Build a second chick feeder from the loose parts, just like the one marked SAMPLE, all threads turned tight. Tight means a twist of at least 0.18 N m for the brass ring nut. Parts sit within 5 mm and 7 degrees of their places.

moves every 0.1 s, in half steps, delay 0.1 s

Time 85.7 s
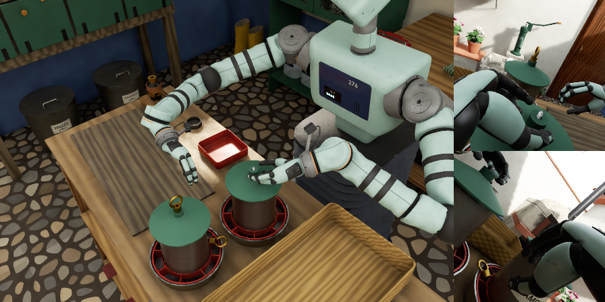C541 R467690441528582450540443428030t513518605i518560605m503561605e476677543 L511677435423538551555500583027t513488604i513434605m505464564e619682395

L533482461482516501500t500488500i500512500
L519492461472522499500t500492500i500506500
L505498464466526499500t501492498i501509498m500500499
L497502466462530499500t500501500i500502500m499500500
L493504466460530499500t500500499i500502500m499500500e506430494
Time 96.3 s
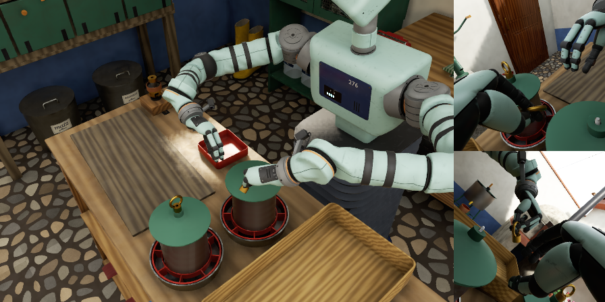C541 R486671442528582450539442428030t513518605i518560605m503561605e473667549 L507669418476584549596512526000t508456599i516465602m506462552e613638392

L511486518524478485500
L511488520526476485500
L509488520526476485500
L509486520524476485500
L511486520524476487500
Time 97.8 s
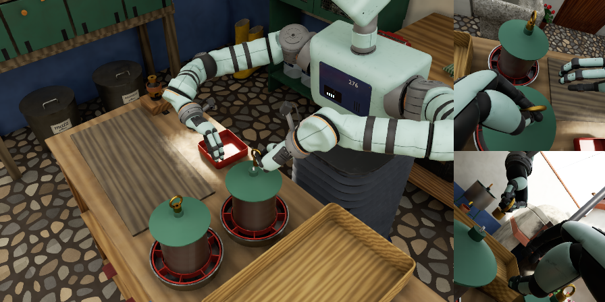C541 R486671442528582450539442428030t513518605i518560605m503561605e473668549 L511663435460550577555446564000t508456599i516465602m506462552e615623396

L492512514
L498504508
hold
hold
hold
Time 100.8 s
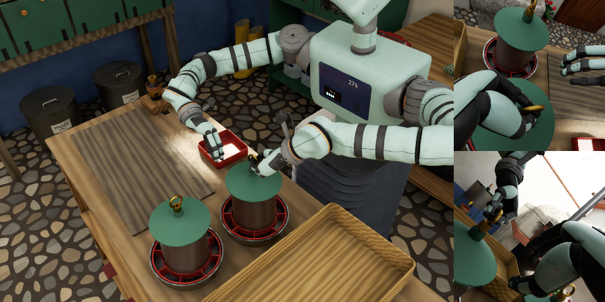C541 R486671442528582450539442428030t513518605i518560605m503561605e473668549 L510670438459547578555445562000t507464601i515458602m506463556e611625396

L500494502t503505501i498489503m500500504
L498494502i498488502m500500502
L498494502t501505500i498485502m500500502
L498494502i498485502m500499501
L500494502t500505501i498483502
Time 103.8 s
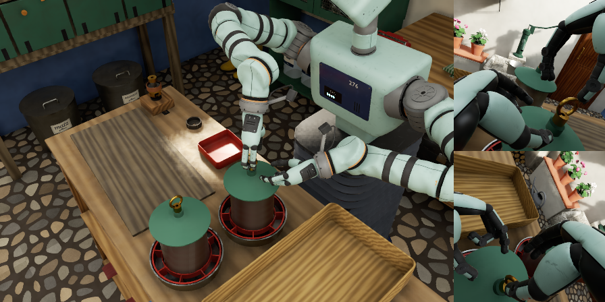C541 R510662431507598516466518408045t513510605i518568605m503568605e494614517 L518673430422537551555500584027t513488604i512433605m506463562e627649390

hold
hold
R500496504
hold
hold
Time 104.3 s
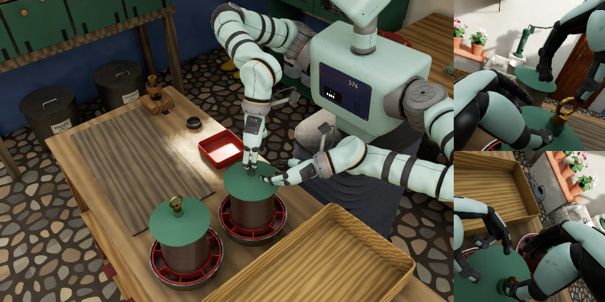C541 R511662431508598519462521410045t513510605i518568605m503568605e496614516 L518673430422537551555500584027t513488604i512433605m506463562e627649390

R500498504
R498498506
hold
hold
hold
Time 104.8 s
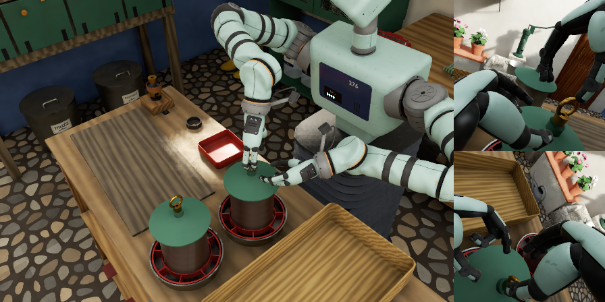C541 R511662431508598519462521410045t513510605i518568605m503568605e495614516 L518673430422537551555500584027t513488604i512433605m506463562e627649390

L490502510e484526498
L480508517e472544497
L473512521e460546499
L469514523t500497500i500503500e456550501
L469514523t500495500i500505500e460554503
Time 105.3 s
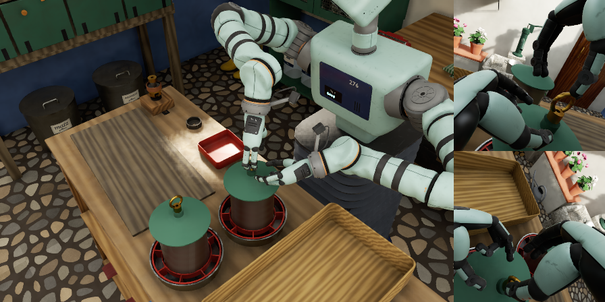C541 R511662431508598519462521410045t513510605i518568605m503568605e495614516 L514675432422537551555500584027t513488604i512433605m506463562e622656390

R500498504 L473514525e460554507
R496504506500502500500 L475512521t500496500i500505500e464550509
R492510508 L478508517t500496500i500505500e472546511
R494514506 L488504510t500496500e484528508
R498516504 Lt500496500i500504500e494510504
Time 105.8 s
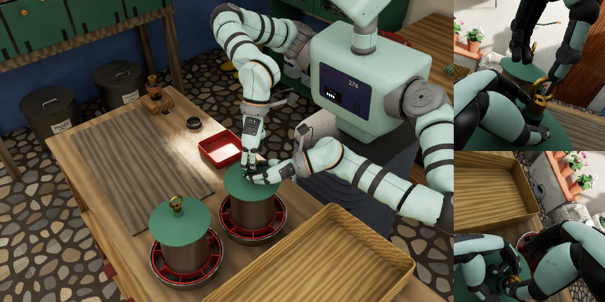C541 R510664432508598519461521410045t513510605i518568605m503568605e495614516 L507680437422537551555500584018t513482605i513439605m506463562e613669392

R500518504 L502498504t500496500i500505500
R502520504 Lt500496500
R502518502 L500496504t500496500i500505500e496508502
R500512502 L498498504t500496500i500505500e494514504
R500506504 L496498504t500496500i501505500e494516504
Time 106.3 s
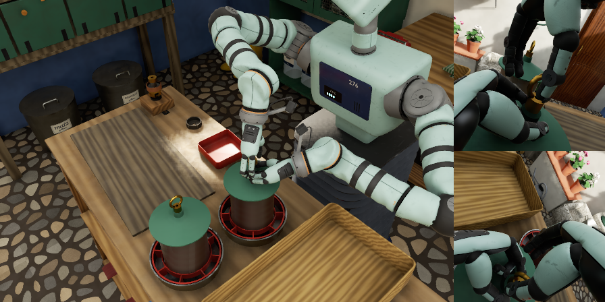C541 R510669432508598519461521410045t513510605i518568605m503568605e493617516 L506680438422537551555500584010t513477605i513445605m506463562e612671392

Lt500495500i501505500e494516506
L496498506t500495500i500502500e494518506
L496498508t500494498i501507498e492518508
Lt501481493i503519492m500500499e494512504
Lt503470484i506530483m500500497
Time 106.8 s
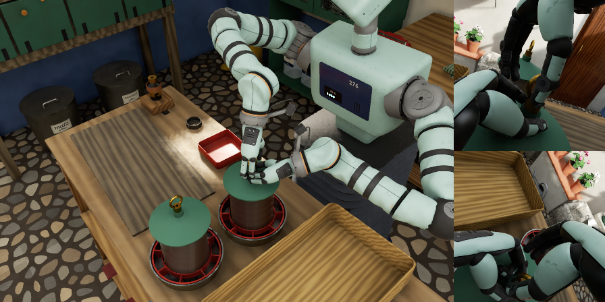C541 R510671432508598519461521410045t513510605i518568605m503568605e493617516 L506680438422537551555500584005t513473605i513449606m506463561e611676393

Lt504467482i507531481
Lt503474488i505523488m500500498
Lt501479491i503516492m500500498
Lt500480491i503515493m500500498
Lt500479491
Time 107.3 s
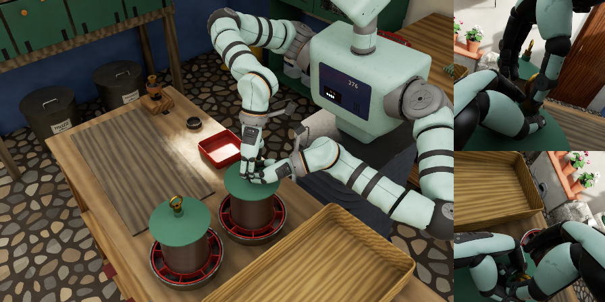C541 R510671432508598519461521410045t513510605i518568605m503568605e493617516 L505680438422537551555500584000t515469603i514456603m506461556e611676394

L500498502
L502500502
hold
Lt502478490i504518491m500501499
Lt502475488i504521489
Lt503473485i505524486
Lt503472484i505525485m500501499
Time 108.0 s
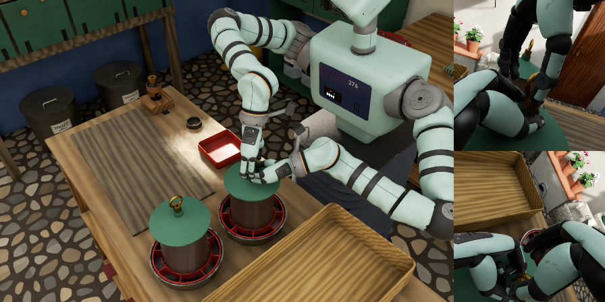C541 R510671432508598519461521410045t513510605i518568605m503568605e493617516 L505681439422537551555500584000t514469603i514455603m506461554e611677394

Lt503472485
R500496498 L502498502
R500498492 L502500502
R498498484
R491498476498500502500 L502500502500500498500
R483498476
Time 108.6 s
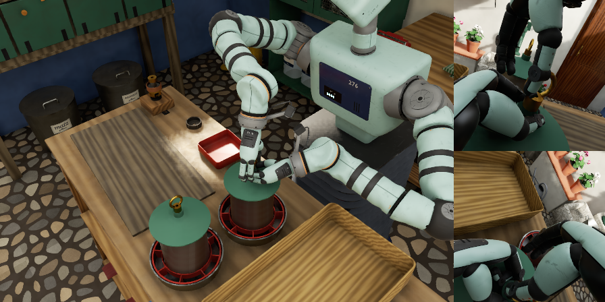C541 R509671429508598519461521410047t513509605i518568605m503568605e494618514 L505681439422537551555500584000t515468602i515456603m506461553e611677394

R474498485t500503500
R470498499500500500500 L500502500
R470498513t498505500
R477498525 L502500502
R489498532
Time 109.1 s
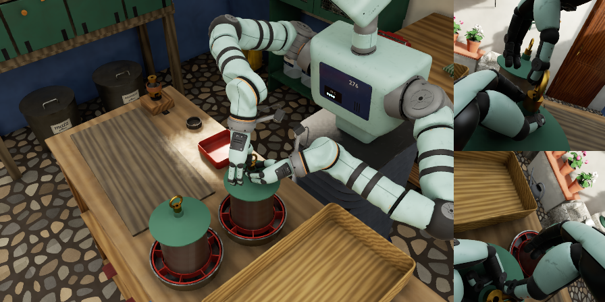C541 R503671427508598519461521410045t516511605i518568605m503568605e493621513 L505681439422538551555500584000t515468602i515456603m506461553e611676394

R503498536t496499499
R519498531
R531498519t499496499
R536498503t501495500
R532498489
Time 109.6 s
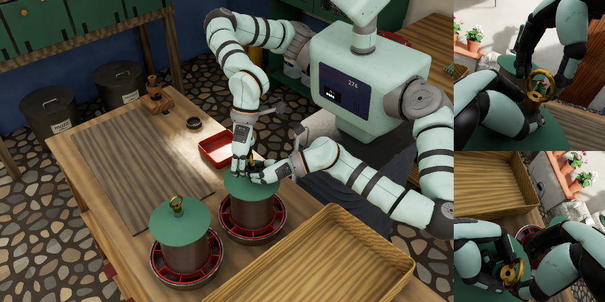C541 R505671434508598519461520410042t509514603i518568605m503568605e490619519 L505681439422538550555500584000t515468602i515456603m506461553e611676394

R523496477t503496501
R511496470t504497501
R497498468t505499501
R481498477t505502500
R472498487t504505500
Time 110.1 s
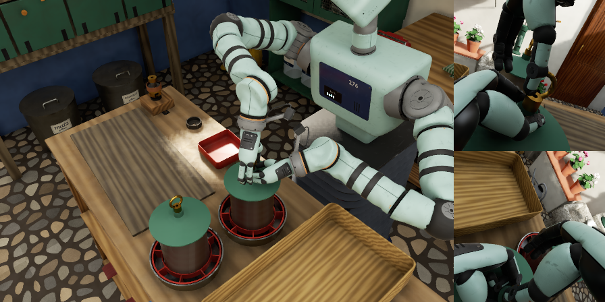C541 R508671427508598519462521410051t512505604i518568605m503568605e494620513 L505681439422538550555500584000t515468602i515456603m506461553e611676394

R468498501t502506500e494504506
R470498517t499506500
R479498529t497506500
R491498536t495503500
R507500536t494500500 Li504523486
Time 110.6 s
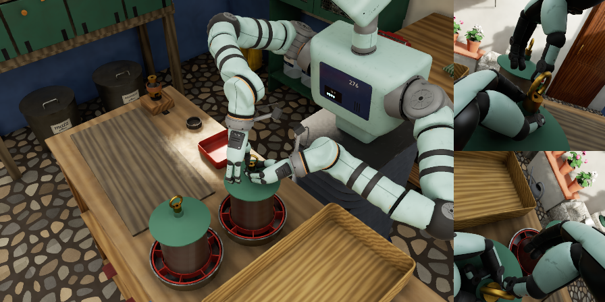C541 R501671430508598519461521410041t517515604i518568605m503568605e492620515 L505681438422538551555500584000t515468602i515456603m506461553e611676394

R523500529t495497500
R532498515t497496500
R536496501t499495500
R530498487t502494500
R519498475
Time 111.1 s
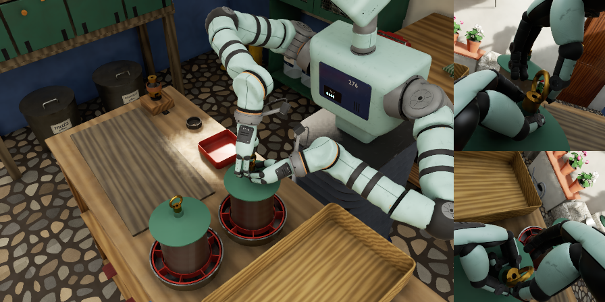C541 R507671433508598519461520410043t508512604i518568605m503568605e492618518 L505681439422538550555500584000t515468602i515456603m506461553e611676394

R507498470t505497501
R493496470t506500501 L500502502
R479496477
R470498489t503505500 L500500502
R466498505t501506500
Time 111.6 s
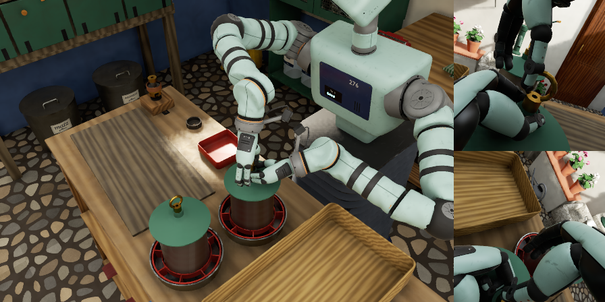C541 R506671426508598519461521410051t515505605i518568605m503568605e495620512 L505681439422538550555500584000t515468602i515456603m506461553e611676394

R471498521t499507500
R481500531t496506500
R495500536t495503500
R511500534t495499500
R525498527t497497500
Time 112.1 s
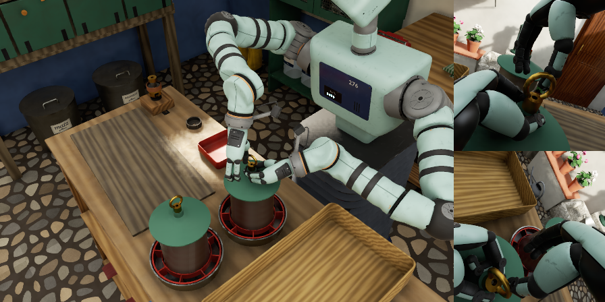C541 R501671431508598519461521410040t515515605i518568605m503568605e491620517 L505681438422538550555500584000t515468602i515456602m506461553e611676394

R532498513t498495500
R536498497t500494500
R530498483
R517496473t503496500
R503496470t505498500
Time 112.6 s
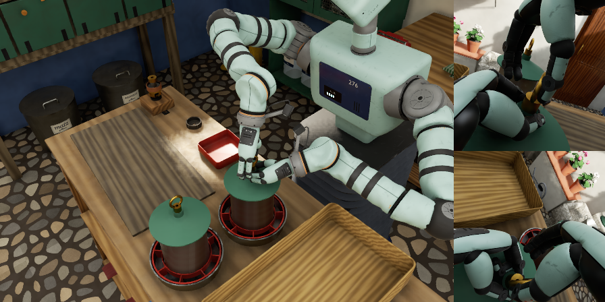C541 R508671432508598519462521410046t508509604i518568605m503568605e492618517 L505681438422538550555500584000t515468602i515456602m506461553e611676394

R489498470t505500500
R475498481t505503500
R468498495t503505500
R468498509t500506500
R473498523t498507500
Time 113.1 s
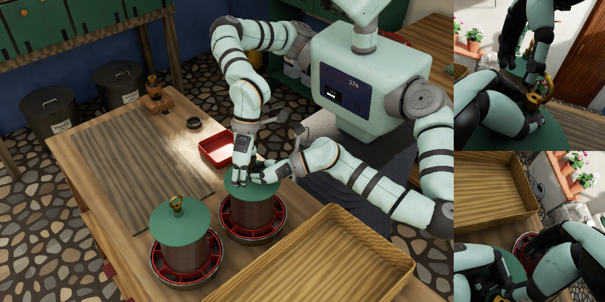C541 R504671426508598519461521410049t517507604i518568605m503568605e494621512 L505681438422538550555500584000t515468602i515456602m506461553e611676394

R485498532t495505500 Lt502472484i504522487
R499500536t494502500
R513500534t494498500
R527498525t497496501e498488512
R534498509t499495501e510484500
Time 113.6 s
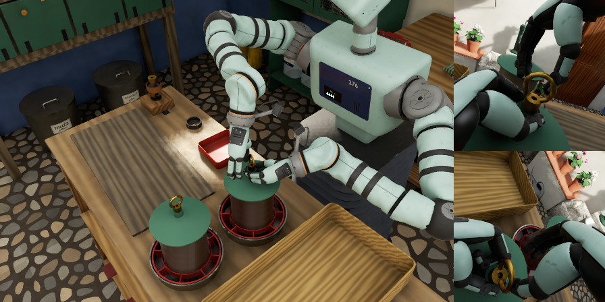C541 R503671434508598519461520410040t511516604i518568605m503568605e490620518 L505681438422538550555500584000t515468602i515456602m506461552e611676394

R534498493t501494501e515494482
R527498479t503495500
R515498472t504496500
R505490476t505499500
R502476488t505502500
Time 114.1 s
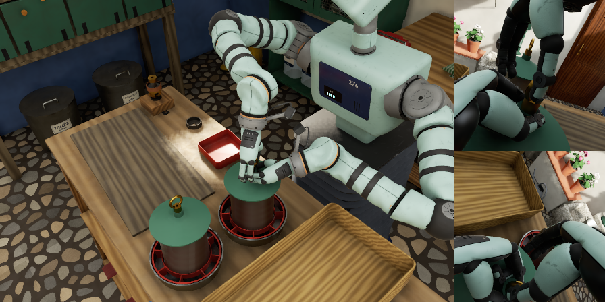C541 R509672430508598519461521410049t509507604i518568605m503568605e494618515 L505681438422538550555500584000t515468602i515456602m506461552e611676394

R500464502496506502500t502500500i500495500m500495500
R500458514490518506500
R501464526486530510500t499499500i500495500m500495500
R501478536480542513500i500495500m500495500
R501490534480542513500i500495500m500495500
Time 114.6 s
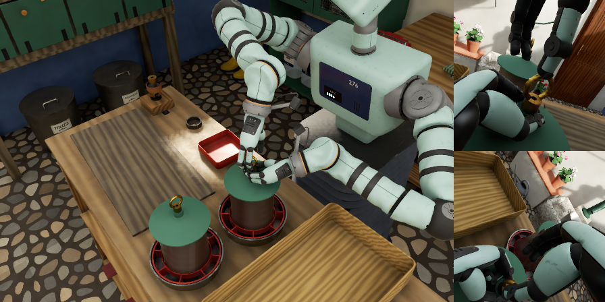C541 R509663432505599510445511417044t513506605i518563605m503563605e496612517 L505681438422538550555500584000t515468602i515456602m506461552e611676394

R501494526486530508500t500505500i500498500m500499500
R500496516492518506500t501517498i500492498m500496498
Rt500505500i500499500m500499500
Rt500505500
Rt499503501m500500501
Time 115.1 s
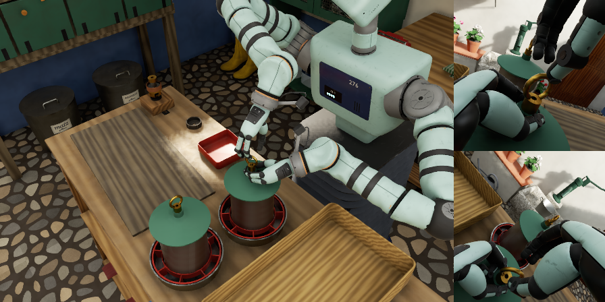C541 R509662436499600500429499429029t513516604i518557604m503559605e499604522 L505681438422538550555500584000t515468602i515456602m506461552e611676394

Rt500513498i500494499m500497499
Rt500502500i500501500m500499500
R500502502500504500500t500505499i500497500m500498500
R500510500500510498500t500497501i500504501m500501501
R500518500500510498500
